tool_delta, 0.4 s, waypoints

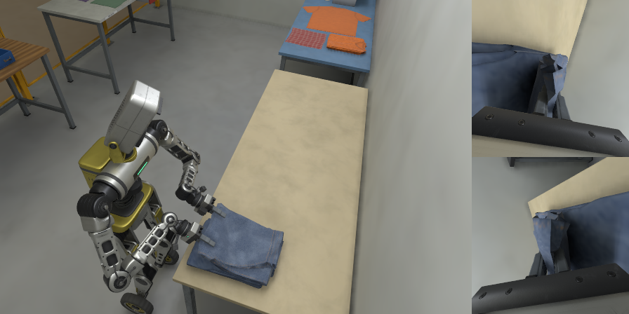R -51 1251 695, 83 49 -26, -46 87 15, 13. L -6 1249 840, 84 49 -26, 46 -87 -14, 10. Base. Camera 2205, 3 72 70, 100 -4 0

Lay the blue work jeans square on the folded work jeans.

R501541495511500500493 L501460496489500500496
